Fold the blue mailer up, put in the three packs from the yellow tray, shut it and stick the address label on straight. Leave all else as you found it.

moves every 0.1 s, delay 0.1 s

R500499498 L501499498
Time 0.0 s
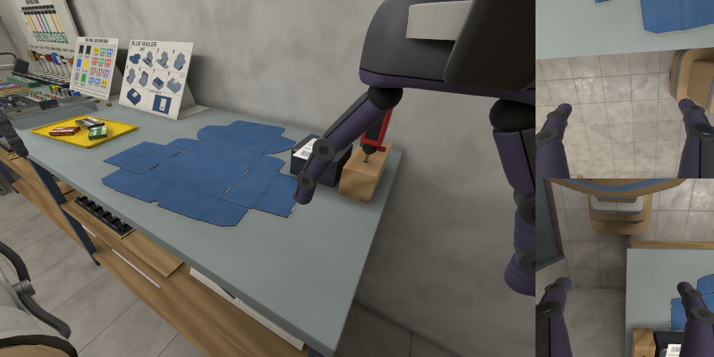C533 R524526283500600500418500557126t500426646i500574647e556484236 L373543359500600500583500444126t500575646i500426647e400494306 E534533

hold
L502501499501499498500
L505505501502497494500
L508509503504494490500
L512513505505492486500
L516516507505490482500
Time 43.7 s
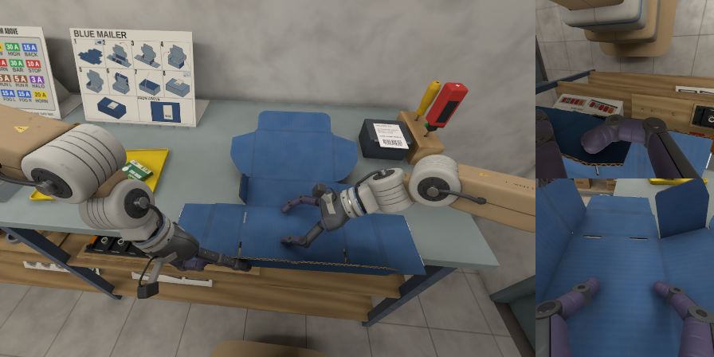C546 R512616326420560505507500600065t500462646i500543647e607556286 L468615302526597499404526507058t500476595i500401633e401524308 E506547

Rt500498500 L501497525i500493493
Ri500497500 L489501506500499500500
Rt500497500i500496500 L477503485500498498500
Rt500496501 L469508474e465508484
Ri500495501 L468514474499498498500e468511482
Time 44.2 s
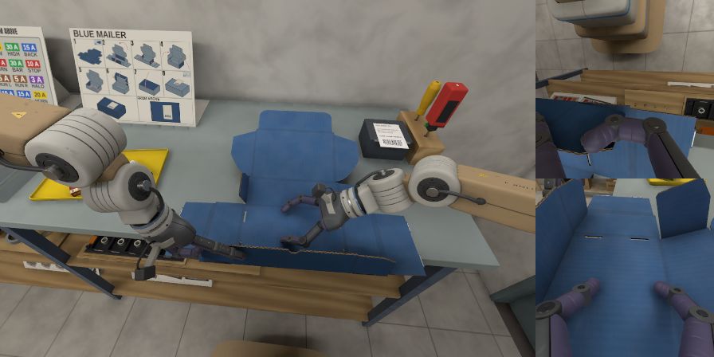C546 R512616327420559506507500600065t500462646i500543646e607556285 L461616302525597499404525508062t500476595i500398630e395525304 E506547

Rt500495501 L469517479e469513481
Ri500494501 L470515486e470515479
Rt500495500i500494500 L472508496
Rt500495500 L478500506
Rt500494500i500494500 L489491515i500497497
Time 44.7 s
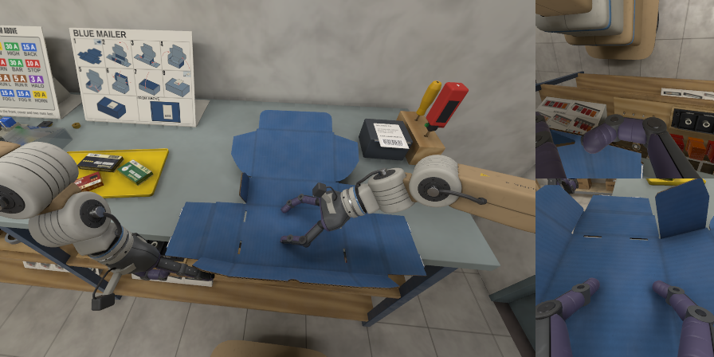C546 R512615327420560506507500600065t500461646i500542647e607556285 L447621298526596498404527506061t500476595i500398630e380530294 E506547

Ri500494500 L501484520500500501500i500498498
Rt500494501 L512481520i500496496
Rt500494501i500494500 L519481518
Ri500493500 L525485514i500495495
Rt500494501 L529489510
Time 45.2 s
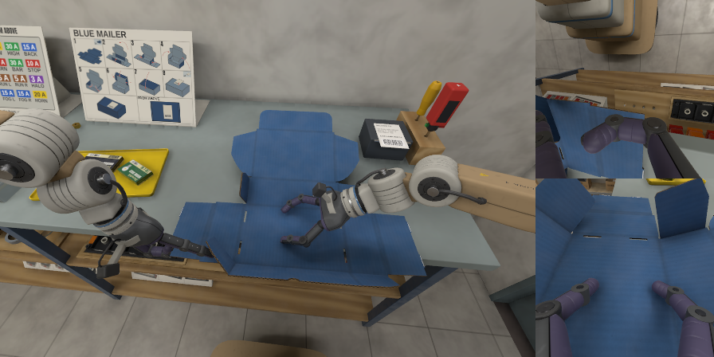C546 R512615327420559506507500600065t500460646i500541647e607556285 L451614307526597498404526507060t500476595i500400631e384525296 E506547

L532493503
Rt500493501 L532498498e529495518
L531503492
L528507487
Rt500494500 L525511481
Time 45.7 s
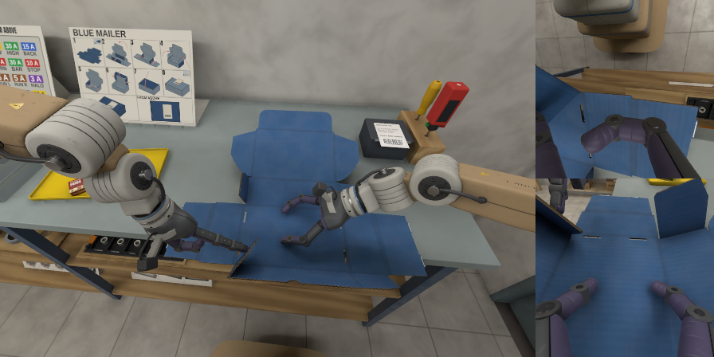C546 R512615327420559505507500600064t500459646i500540647e607556285 L466613307525597498403525506061t500476595i500399630e398522305 E506547

L521513480
L513510485
L503502494
Ri500496500 L488491506
Rt500496500 L475482515
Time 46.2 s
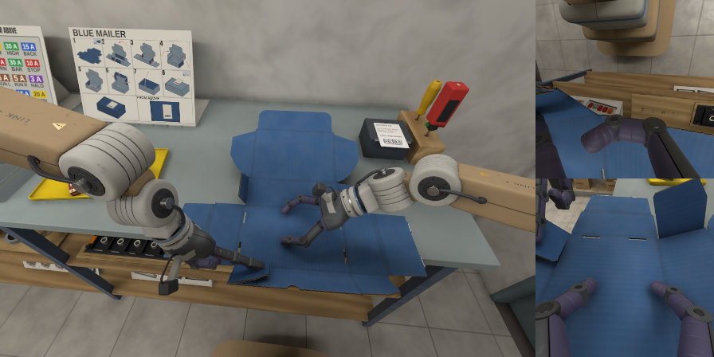C546 R512615326420559505507500600065t500458646i500539647e607556285 L472617302526597498404526506061t500476595i500398630e405525309 E506547

Ri500497500 L467478516
L468478512
L479473512500500503500e488480488
Rt500497500 L492466515500500507500i500498498e508470497
Ri500497499 L504458521501500509500e525463502
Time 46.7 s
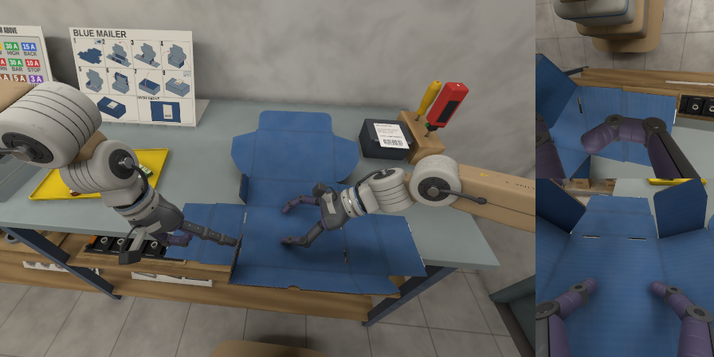C546 R512616327420560506507500600065t500458646i500539647e607556285 L460604310523597498403523506061t500476595i500398630e395516302 E506547

L511457521501500509500e531465503
Ri500498500 L509471514500500506500i500498498e524479503
L504488505
Rt500497501
hold
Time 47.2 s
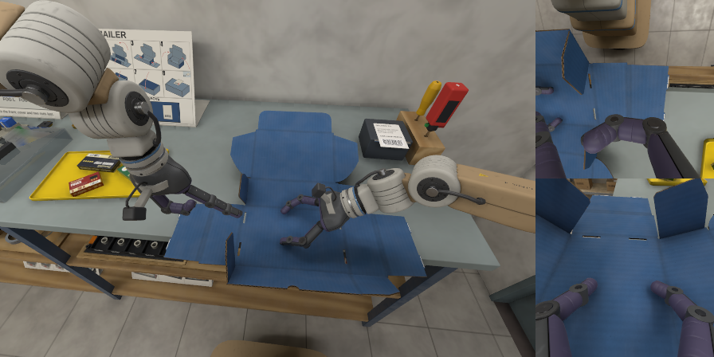C546 R512616326420559505507500600065t500458646i500540646e607556285 L462593316514599499401514506061t500476595i500399630e402506302 E506547

Rt500498501
hold
hold
L500500499
hold
Ri500498501
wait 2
Lt500506515i500508506
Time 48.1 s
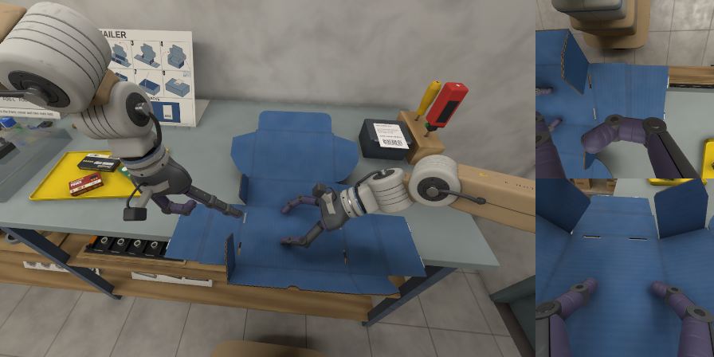C546 R512615326420559505506500600065t500459646i500540647e607556285 L462593316514599499401514506061t500476595i500399630e403507303 E506547

Lt500507519i500515511
Rt500498500i500499500 Lt500509519i500512508
Lt500511515i500512507
Lt500511512i500507504
Lt500511509
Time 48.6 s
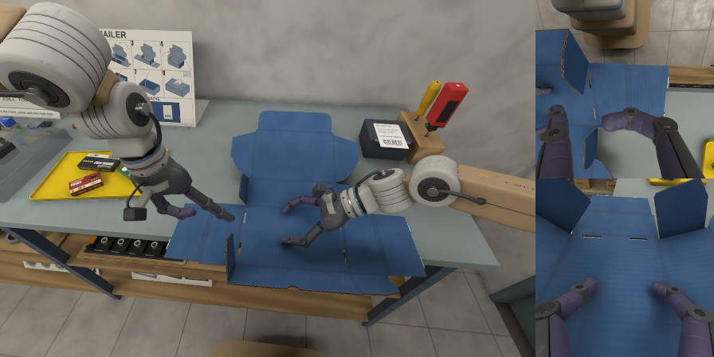C546 R512615326420559505507500600065t500459646i500540647e607556285 L462593316514599499401514506052t500488620i500420645e403507303 E506547

Lt500511508
Lt500512507
Lt500513507i500498499
Lt500515508
Lt500518509i500498499
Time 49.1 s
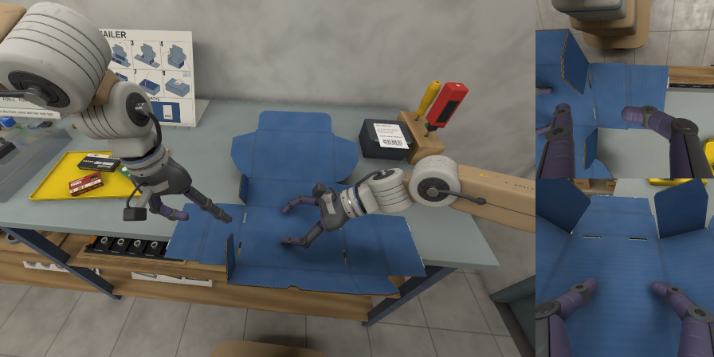C546 R512615326420559505507500600065t500459646i500540646e607556285 L462593316514599499401514506066t500507632i500423647e403507303 E506547

Ri500499501 Lt500521508i500499499
R501503496 L503498500501500501500t500524508i500508499
R502494496 L516495503502500503500t500519506i500515499
R505482496i500499500 L530491507502500505500
R516472497500500501500t500501500 L539489508503500507500i500507498
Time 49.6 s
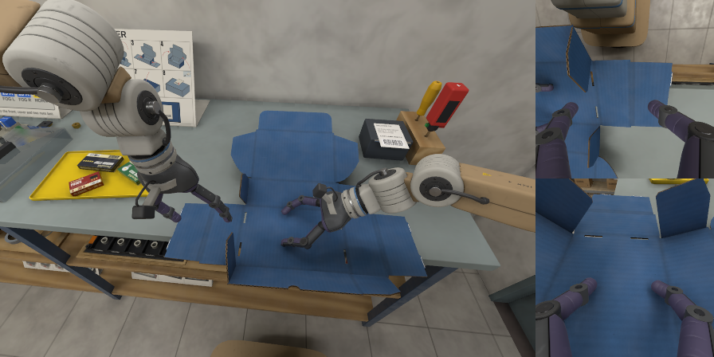C546 R513613326420560505507500600066t500457646i500540647e609554285 L468591318510599500401510507085t500539646i500438647e411504304 E506547

R529471495500500503500e524483488 L541489508503500507500i500510499
R540471494500500504500i500501500 L540492507503500506500t500505500i500512500
R545472493500500505500t500501500 L538497506503500505500i500512500
R549472493500500505500 L538505503i500512500
R550473492500499505500 L537511501t500501500i500510500
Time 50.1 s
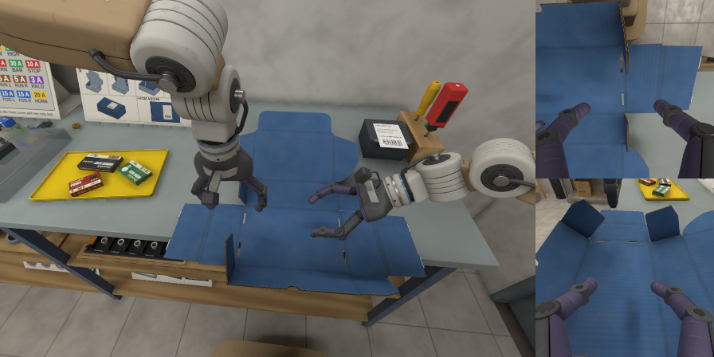C546 R529600323417556506507500600065t500458646i500540647e620548277 L486589321500600504400500507077t500544646i500451647e433501306 E506547

R549477491500499505500 L535515500i500505500
R548484489500499504500 L534517500t500498500i500504500
R548494485 L532519499t500497500i500502500
R548503481e516491473 L529520499t500497500i500506500e532515495
R544511478 L521521499t500490499i500515498
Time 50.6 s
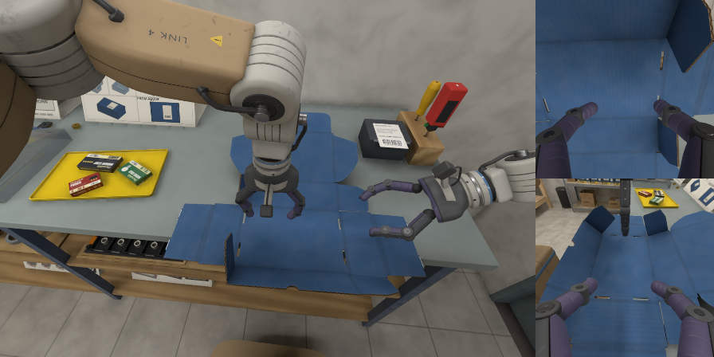C546 R557593317414550506507500600065t500459646i500540647e635542258 L505599322500600504400500507066t500543646i500460647e456510305 E506547

R537516476 L513522499t500499500i500499500
R524523472 L506525499t500501500
R510528469 L502524499i500492501
R502532468 L500515499501500500500
R500531469
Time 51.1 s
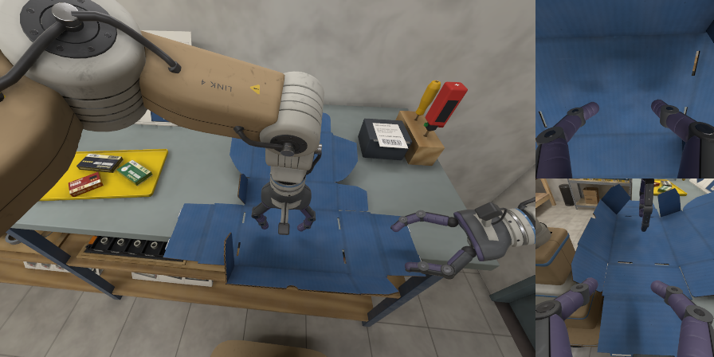C546 R568606303414550506507500600065t500459646i500540647e639544246 L509611322500600505400500507064t500541646i500460647e461518305 E506547

R499520479
hold
hold
hold
hold
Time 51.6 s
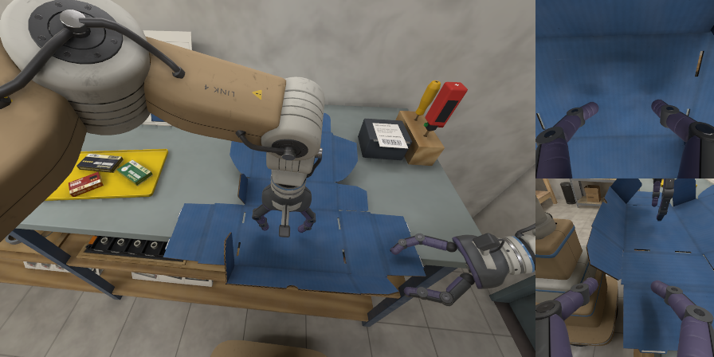C546 R568611298414550505506500600065t500459646i500540647e639545244 L509611322500600505400500507064t500541646i500460647e461518305 E506547

hold
R498498499 L498498498
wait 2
R498498499 L498499499
hold
R497499499 L499500499
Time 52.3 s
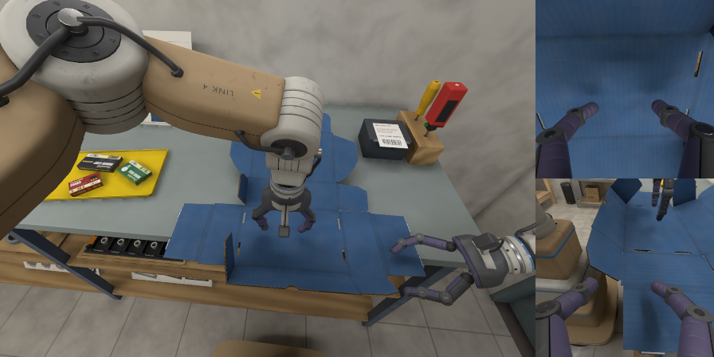C546 R568611298414550505506500600065t500459646i500540647e639545244 L509610322500600505400500507064t500541646i500460647e461517305 E506547

R490500500500501500500 L499504499
R482502500 L499509500500501500500
R477503500500501500500 L499513500
R478502502 L499512500
R485493511 L499507499
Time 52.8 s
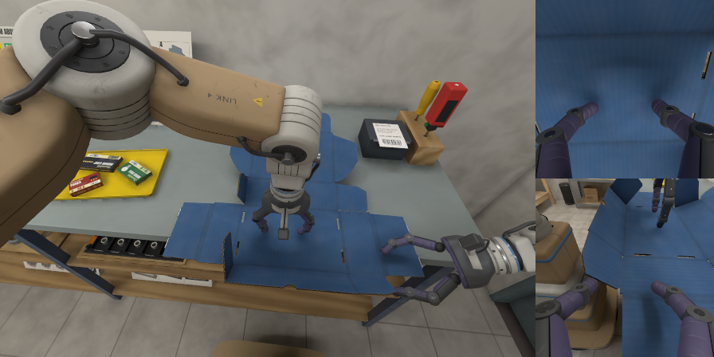C546 R562612298414550506507501600065t500459646i500540647e639547246 L509614322500600505400500508064t500541646i500460647e462520306 E506547

R491484520
R491478525
R486479524e493494520
R478482520 Li500498501
R472485516 Lt500500501
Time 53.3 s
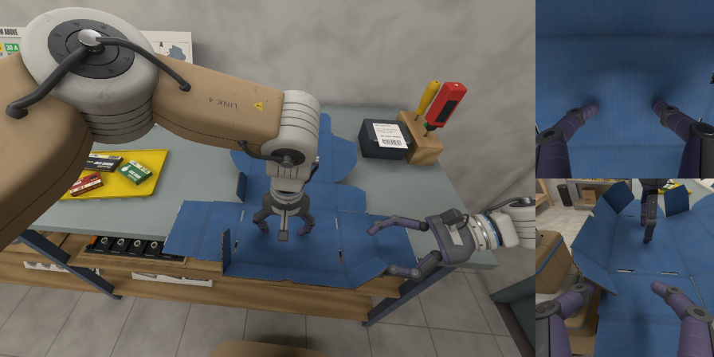C546 R556606308414550506507501600065t500458646i500540647e636547253 L510615323501600505400500508064t500541646i500461646e461521306 E506547

R468491509t500501500
R467496503 Li500498502
R466502497 Li500497502
R468508492
R471513487t500501499
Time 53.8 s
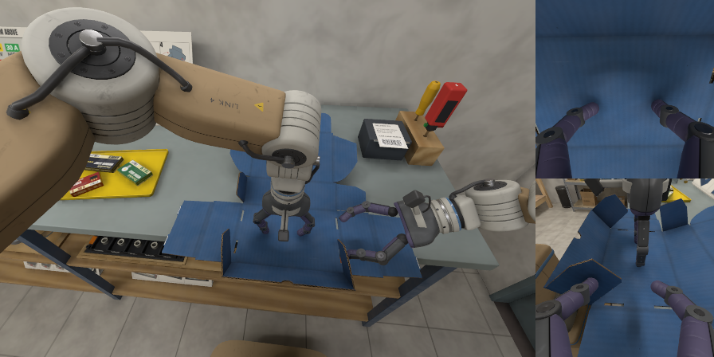C546 R539603312414550506507501600064t500459646i500540647e631550264 L510615322501600505400500508063t500541646i500460646e462521306 E506547

R475515485 L498504499
R485509489
Rt500499500
Lt500501500i500496502
Rt500498501
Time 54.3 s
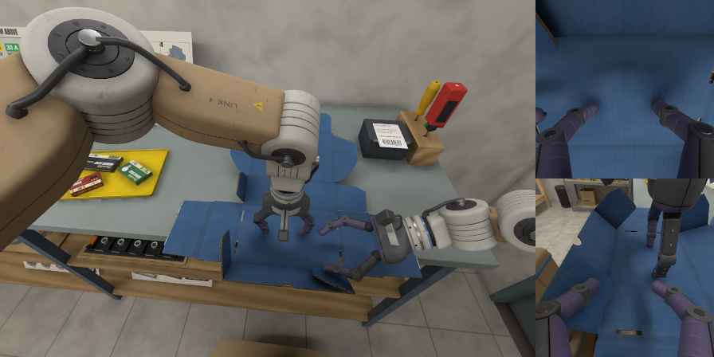C546 R531608307414550506508501600063t500461645i500540647e629554265 L510615322501600505400500508063t500541646i500460646e462521306 E506547

R502498500499501500500t500497501
R516491506494500500500
R532484513489500501500 Li500495501
R544484516490500501500e506481498
R550489515493500500500e506482496
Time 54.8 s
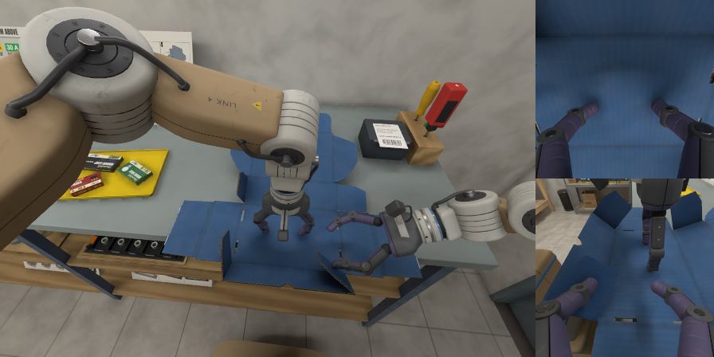C546 R540604311413550502508510599065t500458646i500540647e631549263 L510615323501600505400501508063t500541646i500461647e461521306 E506547

R551495515t500501500e504486498 Lt500501500
R548500518e499491505 Li500494501
R539503530e488493520
R530505541e475495535
R522509546500500500500e465498546
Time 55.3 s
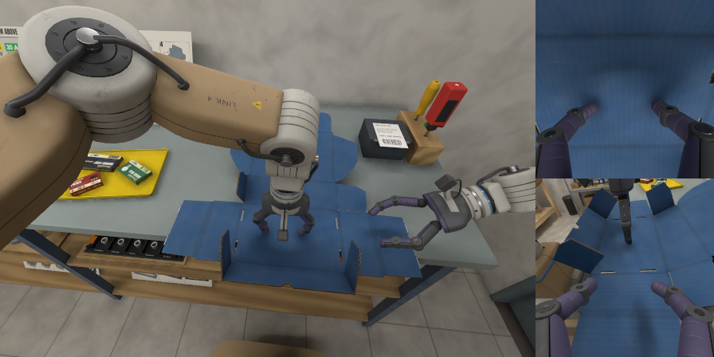C546 R564604322413549500508514599065t500459646i500540647e628544269 L509615323501600505400501508064t500541646i500460646e461521306 E506547

R517512544
R507517535 Li500494501
R496519522
R484515510501500499500 Lt500502500i500493501
R477505501
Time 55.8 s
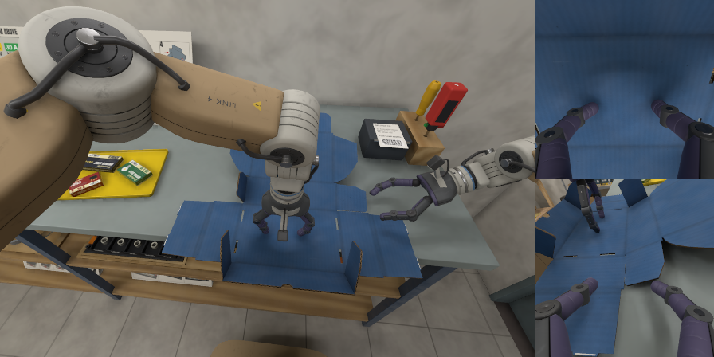C546 R569612339413549499508515599065t500459646i500540647e611548285 L510615322501600505400501508064t500541646i500460646e461521306 E506547

R479493490
R484484481
R486477479
R483475481
R476477487i500499499
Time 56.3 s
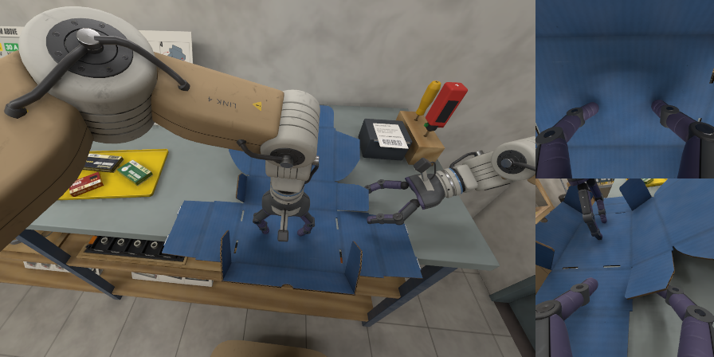C546 R560608334413550500508514599066t500459646i500542647e619547279 L510615322501600505400501508064t500541646i500460646e461521306 E506547

R470481491i500498499 Li500492501
R466488496
R465495500
R466503504
R468510507e482507515
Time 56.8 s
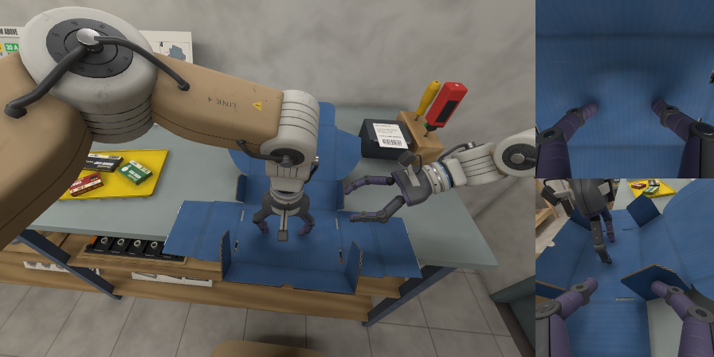C546 R544601331413550500508514599065t500459646i500540646e619549278 L510615322501600505400501508064t500541646i500460646e461521306 E506547

R472517509 Li500492502
R477520509i500500501
R485514506
hold
hold
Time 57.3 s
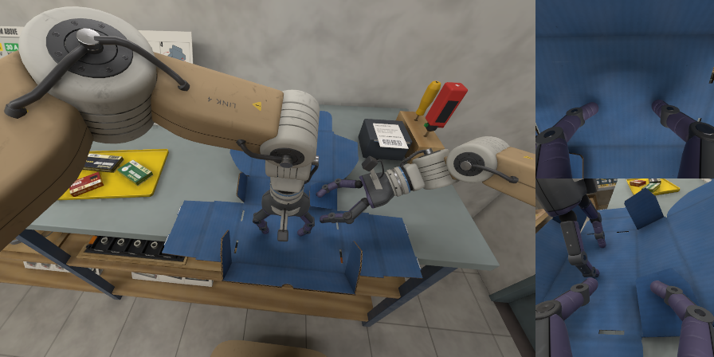C546 R534608335413549499508514599064t500459646i500539647e612552283 L510615322501600505400501508065t500541646i500460647e462521306 E506547

R500499499 Lt500501501
R502498499i500502500
R511490496499501503500 Li500491501
R522482493498503506500
R530481494497503509500i500502500
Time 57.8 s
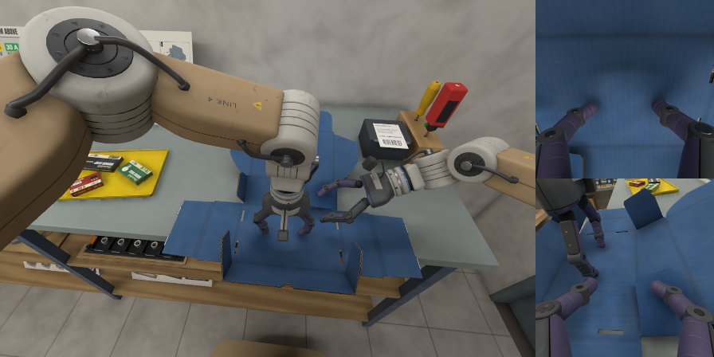C546 R535607335412548500508515599064t500459646i500540647e614552282 L510615322501600505400501508065t500541646i500460647e462521306 E506547

R530483498497503510500
R526487507497502511500i500501500 Lt500501500
R521490515498502512500i500499500
R513491523499502513500i500499500
R504492525499503513500
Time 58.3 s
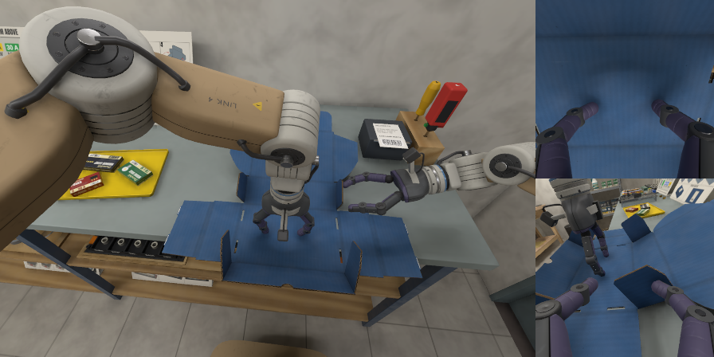C546 R549599337405532503510521597066t500459646i500541647e618552278 L510615323501600505400500508065t500541646i500460647e461521306 E506547

R489496516500503513500 Lt500501500
R477502504501503513500
R476504495501503510500
R483502490500502506500
R491496486498501503500
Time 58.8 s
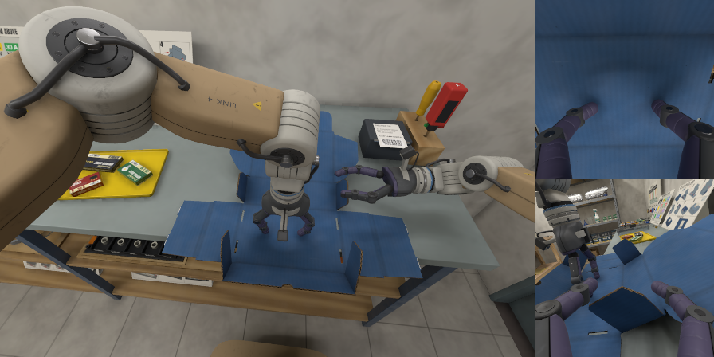C546 R545598343401511507509523597065t500459646i500540647e609561282 L510615322501600505400501508065t500541646i500460647e462521306 E506547

R495491483497501501500 Lt500501499
R497488481496500500500 Li500491501
R497488479496500500500
R496490478496500501500
R496492478496500501500e515503483 Lt500499501
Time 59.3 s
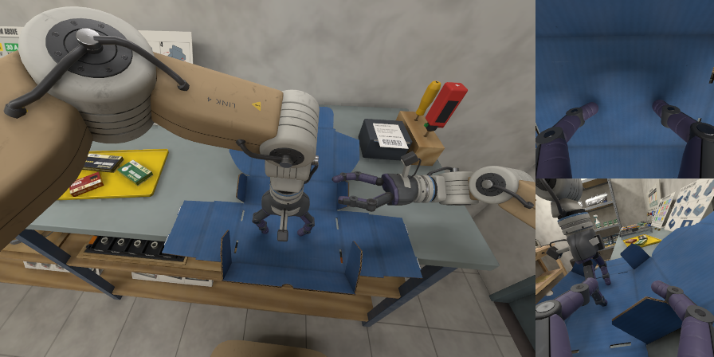C546 R542594335401509508510529595065t500459646i500541647e619565271 L510615322501600505400501508066t500542645i500459646e461521306 E506547

R495495477496499501500
R494497477496499501500
R494500477496500501500
R494503478496500501500 Lt500499500
R495508484496500500500
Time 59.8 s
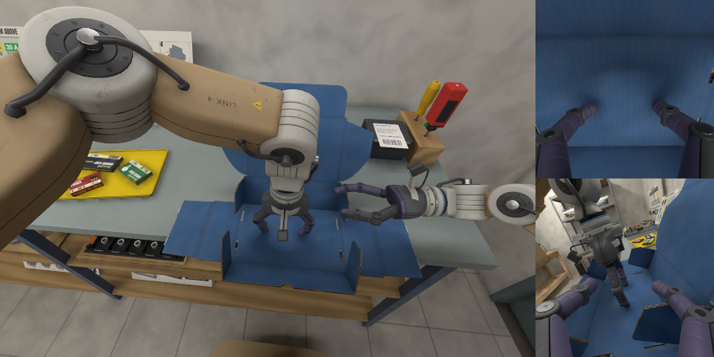C546 R540592325401508507510534594066t500459646i500541647e624567264 L510615322501600505400501508066t500542646i500459646e461521306 E506547

R496511489497499500500i500499500
R498510494 Lt500499500
Ri500504500
R500505499497500500500i500508500
Ri500510500
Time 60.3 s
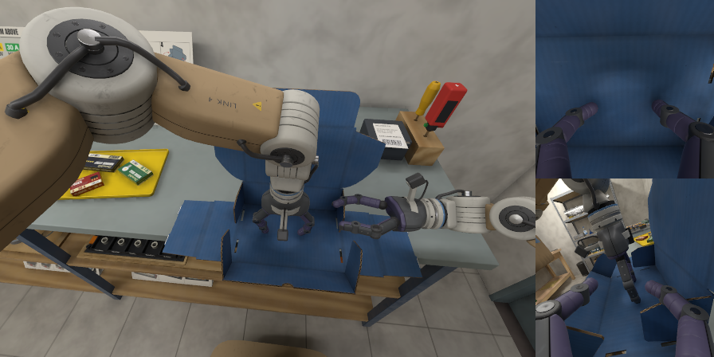C546 R539595320401508507509535593057t500459646i500533646e625568261 L510615323501600505400501508066t500541646i500459646e462521307 E506547

Ri500512500 Lt500499500i500492501
R499504500i500514500
Ri500515500
Ri500516500
Ri500516499
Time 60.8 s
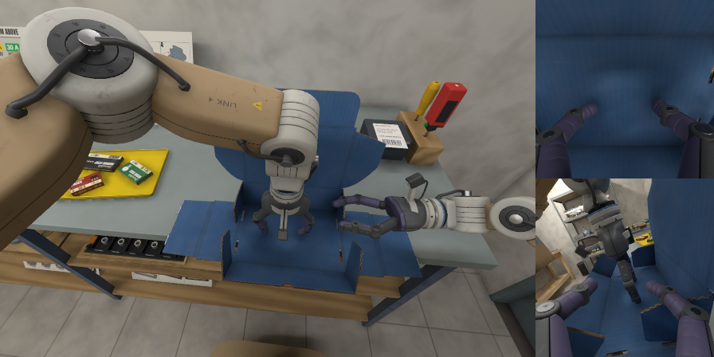C546 R539595320401508507509536593059t500459646i500535647e625568261 L510615323501600505400501508066t500541646i500459646e462521307 E506547

Ri500516499 L500502499i500493501
Ri500516499 L500492498
Ri500516499 L501479497500500500500t500499500
Ri500517499 L504466491499501496500i500501500
L507460484497502491500t500501500i500505499e480474501
